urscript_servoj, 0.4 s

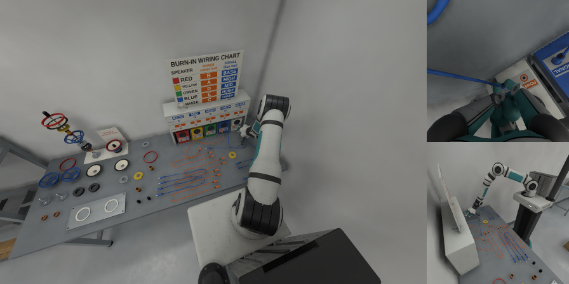R joints 35 64 91 -59 -27 31, 679 -313 36, 70 -2 -72, 72 -2 70, 29, tips 0 35 66, -13 14 88, 13 16 146, -7 8 145, 16 4 81. Torso joints 780. Base. Camera 13 161 919, 57 -20 -80, -33 -94 0
servoj([0.6081, 1.1140, 1.5945, -1.0325, -0.4635, 0.5401])
rq_move(209)
set_thumb([0.000, 0.035, 0.066])
set_index([-0.013, 0.014, 0.088])
set_middle([0.013, 0.016, 0.146])
set_ring([-0.007, 0.008, 0.145])
set_little([0.016, 0.004, 0.081])
set_torso([0.780])
set_base([0.000, 0.000, 0.0000])

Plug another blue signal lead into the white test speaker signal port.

servoj([0.6086, 1.1158, 1.5916, -1.0340, -0.4614, 0.5431])
rq_move(238)
set_thumb([0.000, 0.031, 0.095])
set_index([0.006, -0.002, 0.024])
set_middle([-0.003, 0.016, 0.146])
set_ring([0.003, -0.002, 0.138])
set_little([-0.005, 0.005, 0.020])
set_base([0.000, 0.000, -0.0002])
